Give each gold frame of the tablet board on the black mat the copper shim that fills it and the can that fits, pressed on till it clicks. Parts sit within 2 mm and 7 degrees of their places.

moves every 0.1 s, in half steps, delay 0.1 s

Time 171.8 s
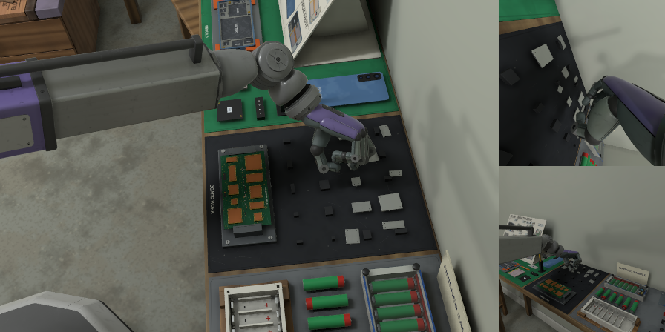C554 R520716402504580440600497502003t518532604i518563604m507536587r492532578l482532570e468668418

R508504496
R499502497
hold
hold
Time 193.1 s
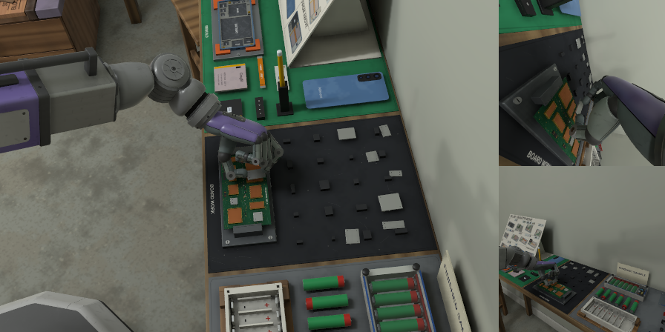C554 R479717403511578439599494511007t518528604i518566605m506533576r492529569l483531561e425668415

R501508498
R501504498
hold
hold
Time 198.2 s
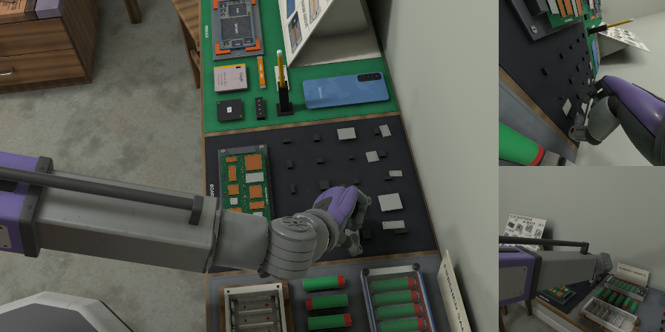C554 R521719376562578505497496600011t518526604i517569606m506537587r492531578l482532570e470670348

hold
hold
hold
R498512499
R498524499
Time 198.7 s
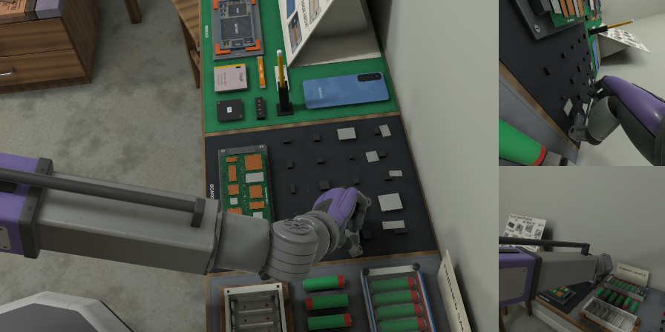C554 R521719376562579504497496600011t518526604i517569606m506537587r492531578l482532570e470670348

R500526500
R500522500
R498516499
R498510499
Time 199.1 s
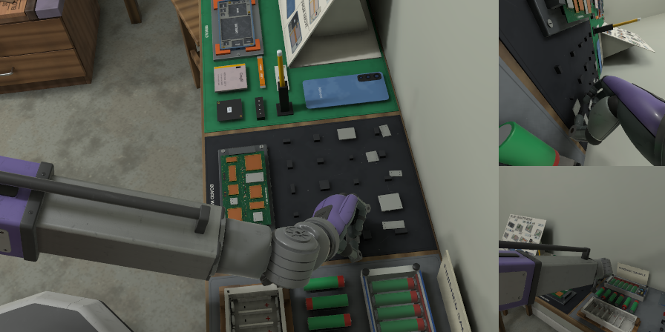C554 R521725376562579504497496600011t518526604i517569606m506537587r492531578l482532570e470676348

hold
hold
Rt501501500i501498499
Rt501505500i501495499
hold
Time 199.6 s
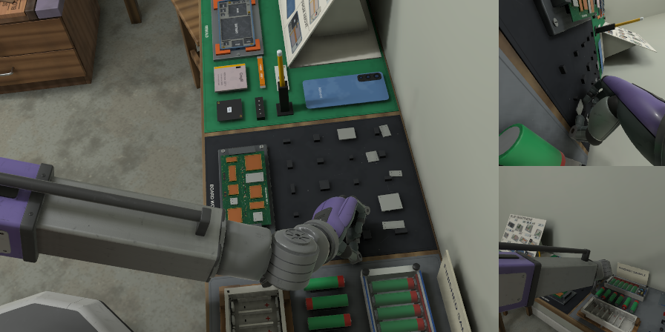C554 R521725376562579504498497600010t517527604i518568605m506537587r492531578l482532570e470676348

hold
Ri501495499
hold
Rt501498500i499500500
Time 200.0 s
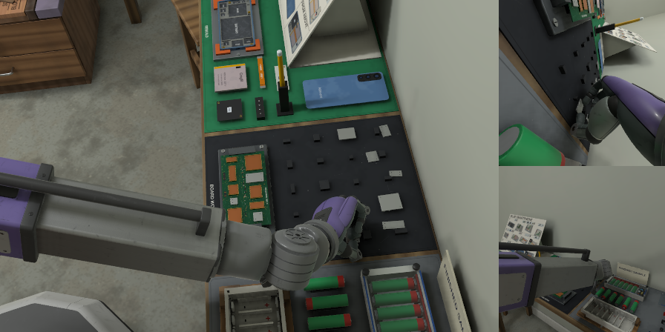C554 R521725377562579504497496600006t517530604i518565605m506537587r492531578l482532570e470676348

Rt501501499i500498499m500499498r500499498
Ri501497499m500498496r500499496l501499497
Rt501502500i501496499m500498496l501499496
R499498497m500498496r500499496
R499496497t501502499m500498496r500499496l501500497
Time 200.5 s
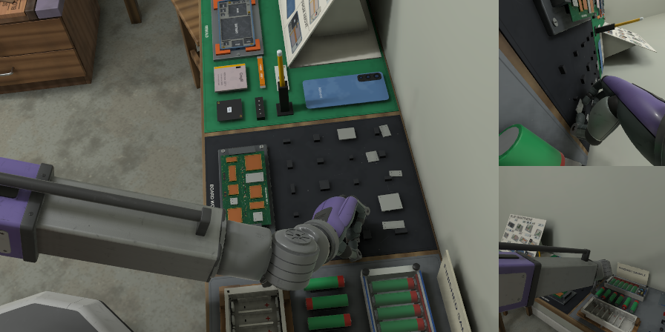C554 R521725376562579504497496600004t517530604i518565605m507534583r492530575l483531566e470676348

R498490499t500503499m500498496r500499496l501500497
R495470503t500502499m500499496r500499496
R490452505m500500498
R472452514500498500500m500501499
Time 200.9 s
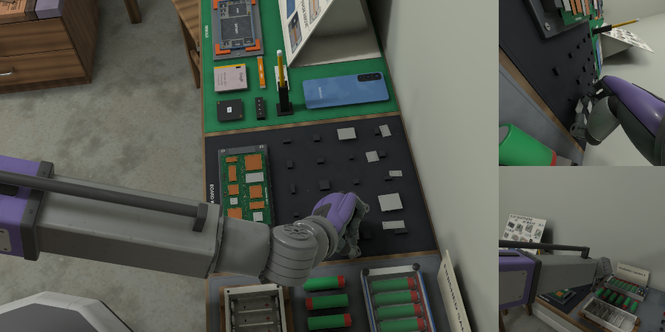C554 R520720377562579504498496600004t518530604i518565605m507533578r492529571l483531563e469671349

R452462525500496500500
R430478535502496501500
R418492541502496501500
R410498547502496501500
